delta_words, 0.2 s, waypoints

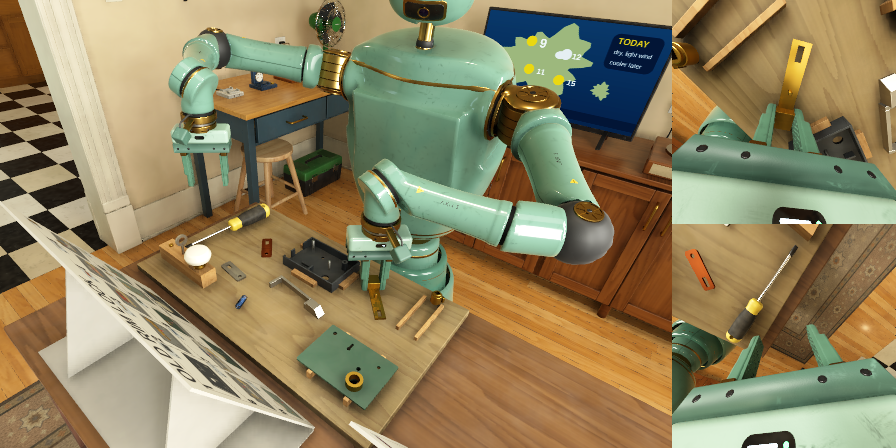R -264 426 793, 0 100 -1, -99 0 -10, 62. L 93 524 583, 0 100 0, -100 0 -9, 23. Base. Camera 551, 2 56 83, 100 -4 0

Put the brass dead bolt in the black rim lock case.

R right 0 L up 7 tipaway 0 close 23 B500500500
